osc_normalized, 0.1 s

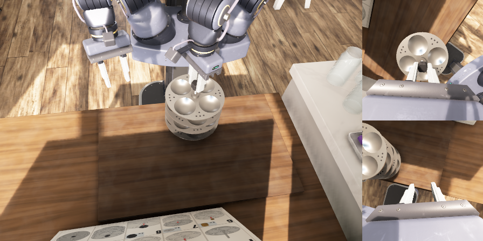R 420 -254 176, 32 13 -94, 37 -93 0, 44. L 465 -41 196, 1 0 -100, -88 -47 0, 24. Base. Camera 959 -162 754, -56 10 -82, 10 99 6

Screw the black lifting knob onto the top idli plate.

[-0.001, 0.005, -0.005, 0.000, 0.000, 0.000, 0.20, 0.000, 0.000, 0.000, 0.000, 0.000, 0.000, 0.72, 0.000, 0.000, 0.000]
